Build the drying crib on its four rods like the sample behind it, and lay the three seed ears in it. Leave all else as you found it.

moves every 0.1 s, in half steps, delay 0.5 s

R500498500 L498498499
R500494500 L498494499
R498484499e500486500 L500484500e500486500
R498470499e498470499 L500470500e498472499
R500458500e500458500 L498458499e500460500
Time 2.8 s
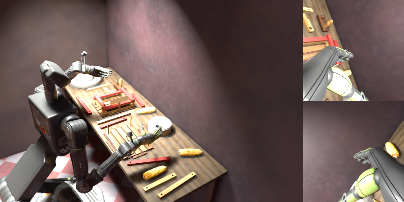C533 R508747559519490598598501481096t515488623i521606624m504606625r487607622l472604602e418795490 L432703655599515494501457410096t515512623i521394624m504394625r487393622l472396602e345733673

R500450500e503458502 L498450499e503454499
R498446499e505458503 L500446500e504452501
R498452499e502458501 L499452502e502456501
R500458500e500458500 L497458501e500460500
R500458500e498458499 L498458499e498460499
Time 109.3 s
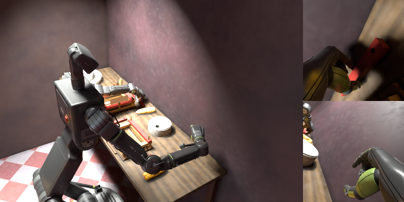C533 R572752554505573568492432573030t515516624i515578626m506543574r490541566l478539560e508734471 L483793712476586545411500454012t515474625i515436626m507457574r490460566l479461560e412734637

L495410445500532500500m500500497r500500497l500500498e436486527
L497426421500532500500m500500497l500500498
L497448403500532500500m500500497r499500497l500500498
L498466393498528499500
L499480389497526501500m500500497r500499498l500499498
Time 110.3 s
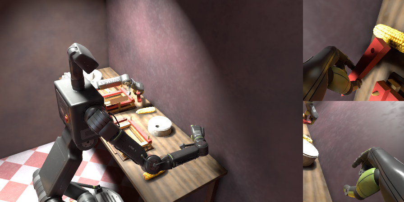C533 R572752554505573568492432573030t515516624i515578626m506543574r490541566l478539560e508734471 L483766687494586551401500489011t515473624i515437625m507456566r490460558l479460553e390731644

L499490389498526499500r500498500
L499490389500524500500
L499488389500524500500
L499488389500526500500
L499490389497526501500
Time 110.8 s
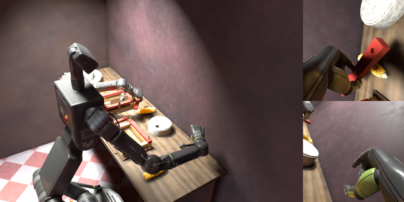C533 R572752554505573568492432573030t515516624i515578626m506543574r490541566l478539560e508734471 L484763656506586550401499513011t515473624i515437625m507455562r490459556l478458551e384734642

L499490391497526501500
L499488391500526500500
L499488391500526500500
L499488391500526500500
L499488391500526500500
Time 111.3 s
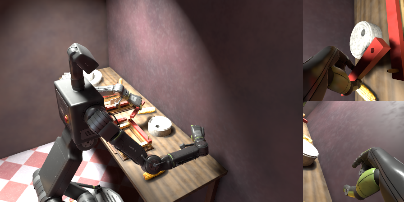C533 R572752554505573568492432573030t515516624i515578626m506543574r490541566l478539560e508734471 L484761626518586547407499537011t515473624i515437625m507455562r490457556l478458551e386738639

L499490391498524499500
L499490391498522499500
L499492391500522500500
L499496391500522500500
L498506402500524500500
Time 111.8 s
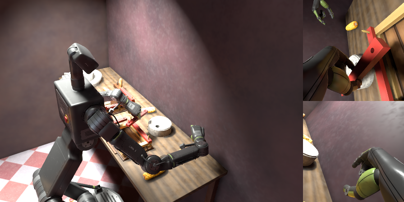C533 R572752554505573568492432573030t515516624i515578626m506543574r490541566l478539560e508734471 L485758596528586542419499558012t515473624i515437625m507455562r490457556l478458551e396744632

L498516420500530500500
L498526448498526499500
L497534479497514501500
L495530497499506502500
hold
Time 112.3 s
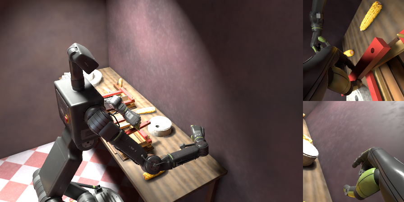C533 R572753553505573568492432573030t515516624i515578626m506543574r490541566l478539560e508734471 L486757566536587534433499574011t515473624i515437625m507455562r490457556l478458551e411750620

L497502501
hold
hold
Li502512497r500500499l501501501
hold
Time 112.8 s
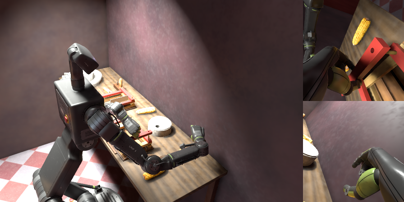C533 R572752554505573568492432573030t515516624i515578626m506543574r490541566l478539560e508734471 L486765557540587528445498583011t515473624i515437625m507455562r490457556l478458551e412751616

hold
Ll501501501
Lt501488497
Ll501501501
hold
hold
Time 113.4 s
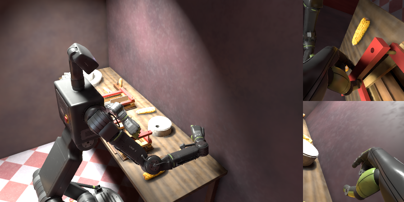C533 R572753554505573568492432573030t515516624i515578626m506543574r490541566l478539560e508734471 L486765556541587528445499583011t515472624i515436626m507455562r490457556l479459551e411751616

hold
L498498499500502496500
L498502499499502493500
L497506501
L497508501
L497512501
L497514501
L497516501
L497520501
L498526499
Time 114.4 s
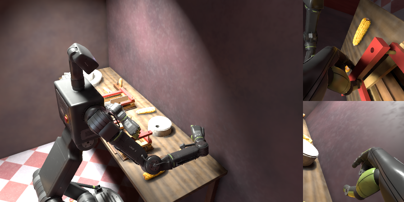C533 R572752554505573568492432573030t515516624i515578626m506543574r490541566l478539560e508734471 L486766556543586527446501584011t515472624i516436626m507455562r490457556l479460552e410752617

L498530499
L497524501
L497516501
L497508501
hold
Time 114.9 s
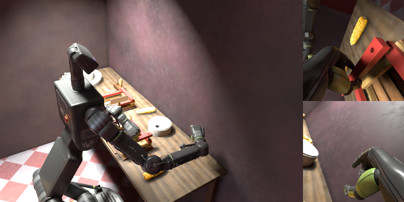C533 R572753554505573568492432573030t515516624i515578626m506543574r490541566l478539560e508734471 L486770556543586527446501584011t515472624i516436626m507455562r490457556l479460552e407753617

hold
hold
hold
L497498501
hold
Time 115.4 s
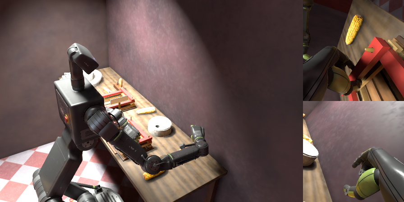C533 R572753554505573568492432573030t515516624i515578626m506543574r490541566l478539560e508734471 L486776556543586528445501584011t515472624i516436626m507455562r490457556l479460552e404754616

hold
Lt501494499i501506499l500500501
Lt500499500i500500501l500500501
Lt500502500i500498500l501500500
Lt500504500i500496500l501500500
Lt500510500i500489499m500500502r500501502l500500501
Lt500513500i500486499m500501507r500503503l500501502
Lt500508500i500490499m500501509r500502506l500501505
L497498501i500496500m499501508r500501504
Lm499500505r500500503
Lt500499500m500500503r500500502l500500502
Lm500500502r500500502
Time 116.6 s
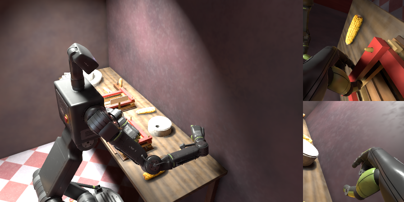C533 R572753554505573568492432573030t515516624i515578626m506543574r490541566l478539560e508734471 L486776557543586527446501584018t515477625i516431626m507455563r490457556l479460553e404754617

Lr500500502l500500502
L497482501499500502500r500500502
L497454501498500504500r500500502
L496436509494498513500r500500502
L489436523487498523500
L479448541484498530500
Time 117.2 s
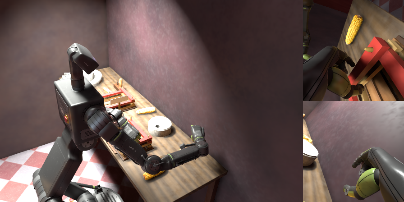C533 R572753554505573568492432573030t515516624i515578626m506543574r490541566l478539560e508734471 L486776557543586527446501584030t515484625i515422626m506457574r490460563l478461558e404754617

L466468562483496532500
L457488577483496532500
L448506586485498531500
L446518590486498529500
L446526590485496526500
